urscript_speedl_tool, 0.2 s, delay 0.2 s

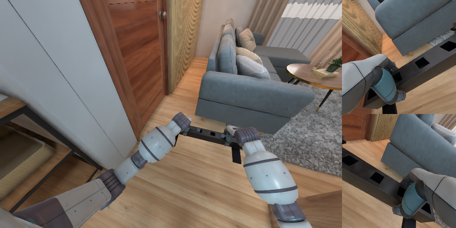R 381 696 420, 1 100 0, 30 0 95, 50, tips 21 25 153, 29 95 155, 5 96 154. L 109 697 501, 1 100 0, -29 0 -96, 49, tips 22 -25 153, 30 -95 155, 5 -95 154. Base. Head 20 46. Camera 1070, 0 72 69, 100 0 0

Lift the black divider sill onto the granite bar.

speedl(in_tool([0.020, 0.055, -0.181, -0.02, 0.00, -0.02]), a=5) # right
rq_move(181) # right
set_thumb([0.000, 0.000, 0.000]) # right
set_index([0.000, 0.000, 0.000]) # right
set_middle([0.000, 0.000, 0.000]) # right
speedl(in_tool([-0.021, -0.041, -0.184, 0.03, -0.01, -0.05]), a=5) # left
rq_move(181) # left
set_thumb([0.000, 0.000, 0.000]) # left
set_index([0.000, 0.000, 0.000]) # left
set_middle([0.000, 0.000, 0.000]) # left
set_base([0.000, 0.000, 0.00])
set_head([0.00, 0.00])
